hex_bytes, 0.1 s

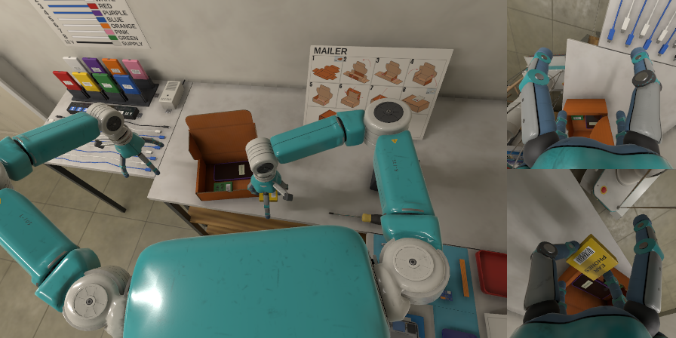R -53 786 344, 0 100 -1, -100 0 5, 50, tips 0 -31 123, 76 0 122, 0 32 123, -75 0 122. L -455 734 460, 0 100 1, -73 0 69, 126, tips 0 73 123, 72 0 123, 0 -73 123, -73 0 123. Base. Camera 1653, -11 87 48, 99 13 0

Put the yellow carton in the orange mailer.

7C29008077FB7F77B7B96800800800800800800800800800800800800800800800800800800000800800800800800800800800800800800800800800800
